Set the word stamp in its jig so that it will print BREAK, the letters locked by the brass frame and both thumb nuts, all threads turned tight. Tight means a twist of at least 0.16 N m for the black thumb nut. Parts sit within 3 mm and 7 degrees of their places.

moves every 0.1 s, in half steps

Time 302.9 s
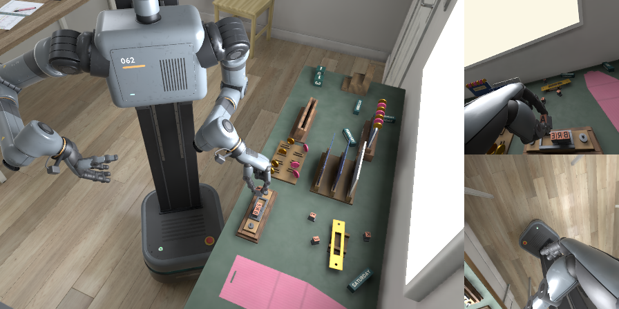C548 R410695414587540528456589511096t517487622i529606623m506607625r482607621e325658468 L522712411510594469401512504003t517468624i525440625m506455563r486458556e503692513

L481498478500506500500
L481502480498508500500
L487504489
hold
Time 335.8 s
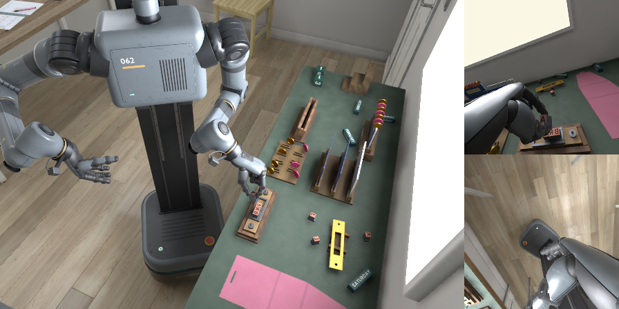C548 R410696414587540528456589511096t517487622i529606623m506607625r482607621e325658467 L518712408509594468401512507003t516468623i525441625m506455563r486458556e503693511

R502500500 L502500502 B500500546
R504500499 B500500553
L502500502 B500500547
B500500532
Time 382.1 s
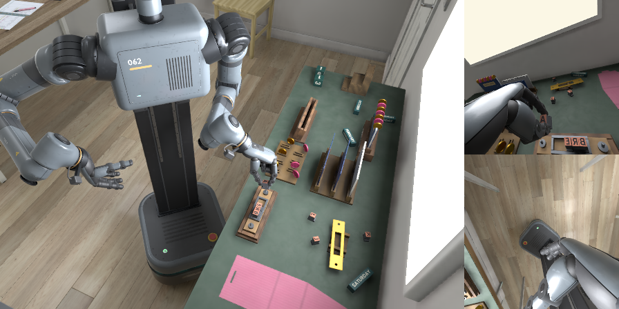C548 R422697410582540540455589505096t517487622i529606623m506607625r482607621e328659452 L529712420514594470401512493003t516468624i525441625m506455563r486458556e497693518

L500500500 B500500521
hold
R496500501 L498500498
L498500498
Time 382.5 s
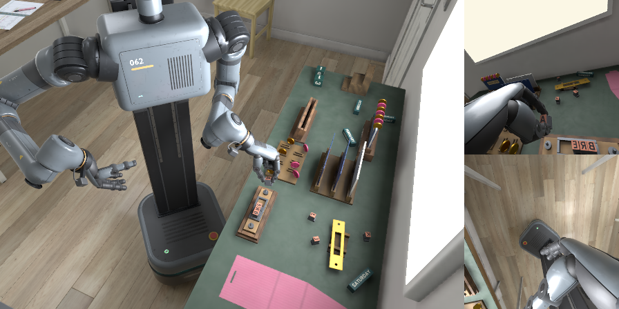C548 R423697410582540542455589504096t517487622i529606623m506607625r482607621e329659448 L530712422515594470401512491003t516468624i525441625m506455563r486458556e496693520

hold
hold
hold
hold
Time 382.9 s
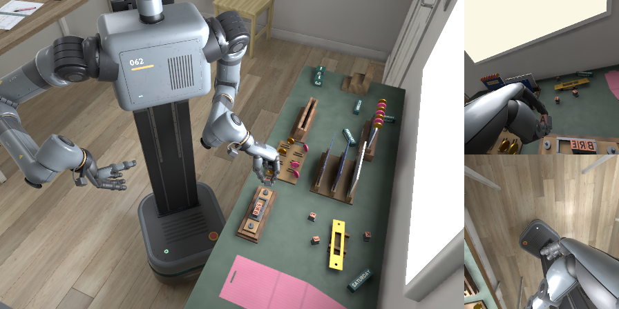C548 R423697410582540542455589504096t517487622i529606623m506607625r482607621e329659448 L530712422514594470401512491003t516468624i525441625m506455563r486458556e496693520

L507498511500496500500
L513496522500494500500
L516498525500492500500
L516502523500492498500
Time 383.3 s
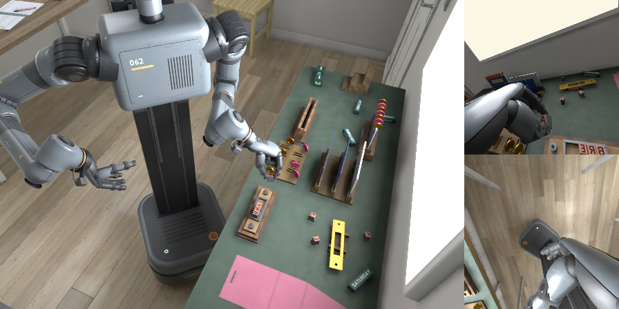C548 R423697410582540542455589504096t517487622i529606623m506607625r482607621e329659448 L533711426516594471402512486003t516468624i525441625m506455563r486458556e495692523

L509502514
L503502505
hold
hold
B500500498
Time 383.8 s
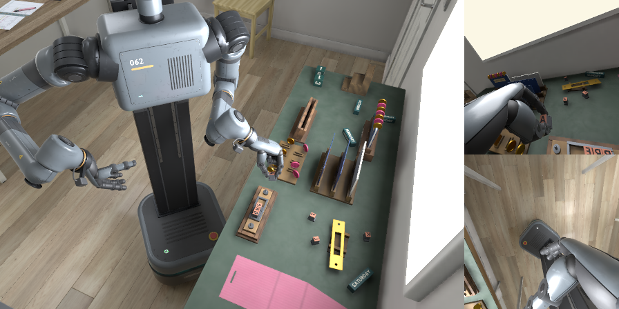C548 R423697409582540542455589504096t517487622i529606623m506607625r482607621e329659448 L534712427517594471402513485003t516468624i525441625m506455563r486458556e495691524

B500500488
B500500471
R498500500 B500500454
L498498498 B500500447
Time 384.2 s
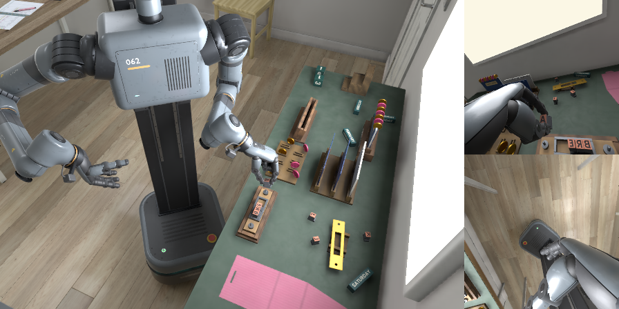C548 R416697412585540534455589508096t517487622i529606623m506607625r482607621e327659457 L528712418514594470401513495003t516468624i525441625m506455563r486458556e498691520

B500500453
B500500469
B500500488
R504500499 L504502501
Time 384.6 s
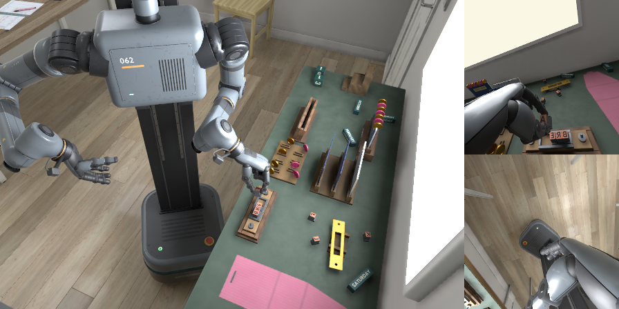C548 R410697414588540527456589512096t517487622i529606623m506607625r482607621e324659469 L521712411511594469401513503003t516468624i525441625m506455563r486458556e501691514

hold
L500500500
hold
hold
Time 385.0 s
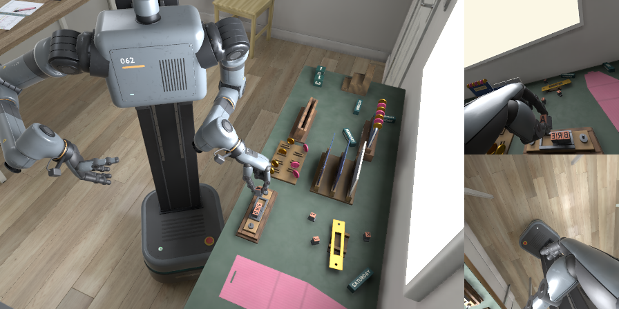C548 R410697414588540527456589512096t517487622i529606623m506607625r482607621e325659468 L522712412512594469401513502003t516468624i525441625m506455563r486458556e501691514

hold
L500500498
L492498492500504502500
L484496485502506502500
L481498480500506500500
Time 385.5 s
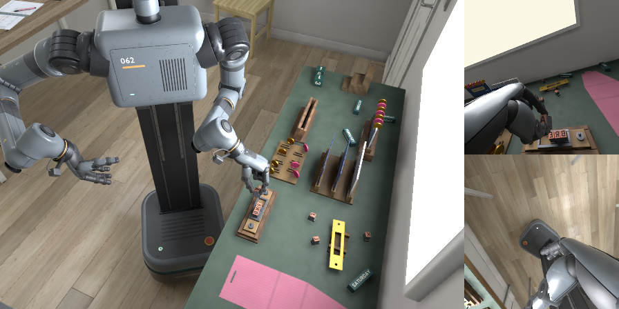C548 R410697414588540527456589512096t517487622i529606623m506607625r482607621e325659468 L520711410510595469401512505003t516468624i525441625m506455563r486458556e501692512

L483502479498508500500
L489502488
hold
L500500500
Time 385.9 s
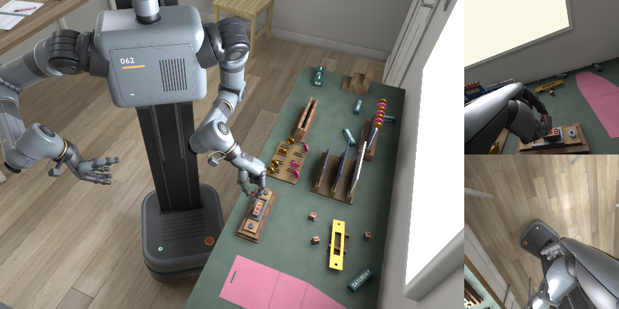C548 R410697414588540527456589512096t517487622i529606623m506607625r482607621e325659468 L518712407509594468401512508003t516468624i525441625m506455563r486458556e501693511

hold
B500500502
B500500512
B500500529
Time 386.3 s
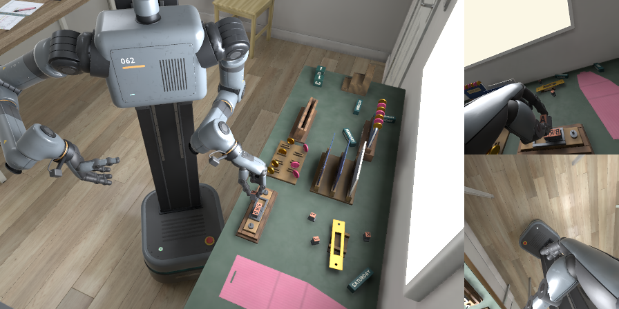C548 R411697413587540529456589511096t517487622i529606623m506607625r482607621e325659467 L519712409510594468401512506003t516468624i525441625m506455563r486458556e500693511

R502500500 L502500502 B500500546
B500500553
B500500548
B500500532
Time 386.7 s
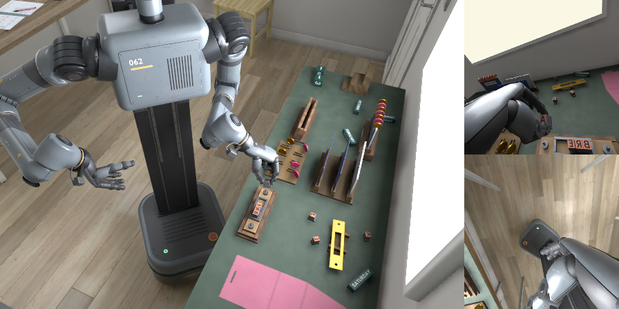C548 R423697409582540541455589504096t517487622i529606623m506607625r482607621e329659450 L530712421514594470401512491003t516468624i525441625m506455563r486458556e496693520

hold
hold
hold
hold
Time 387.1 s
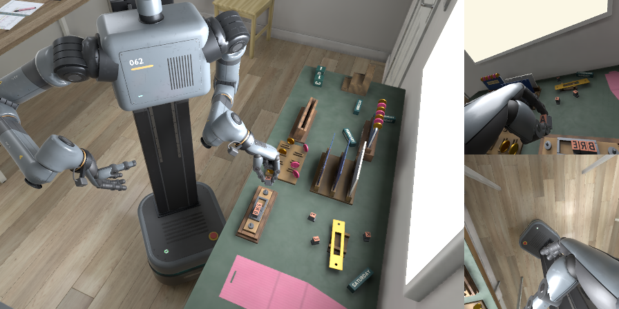C548 R423697410582540542455589504096t517487622i529606623m506607625r482607621e329659448 L530712422514594470401512491003t516468624i525441625m506455563r486458556e495693521

hold
hold
hold
L500500502
L507498511500496500500
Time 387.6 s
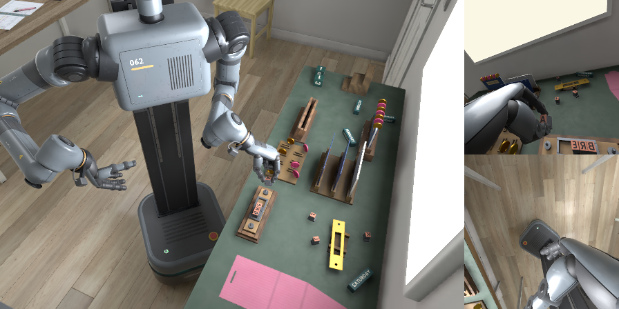C548 R423697409582540542455589504096t517487622i529606623m506607625r482607621e329659448 L530712422514594470401512491003t516468624i525441625m506455563r486458556e495693521

L513496520502494500500
L516500523502492500500
L516502523500492498500
L509502514
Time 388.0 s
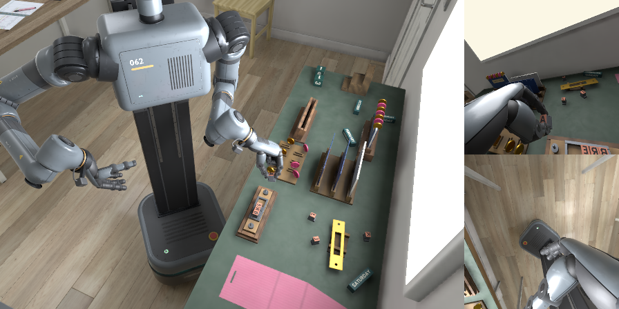C548 R423697409582540542455589504096t517487622i529606623m506607625r482607621e329659448 L533712427516594471402513486003t516468624i525441625m506455563r486458556e494691524

hold
hold
hold
hold
B500500498
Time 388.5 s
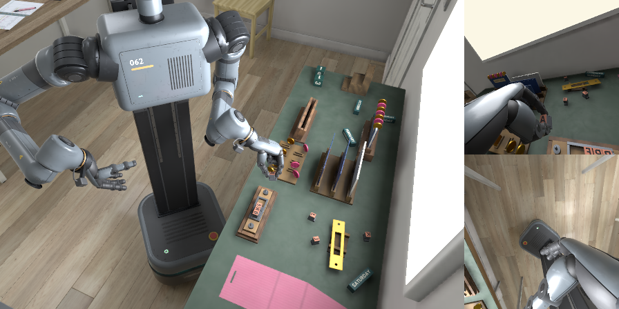C548 R423697409582540542455589504096t517487622i529606623m506607625r482607621e329659448 L534712427517594471402513485003t516468624i525441625m506455563r486458556e494691524

B500500488
B500500471
R498500500 B500500454
B500500447
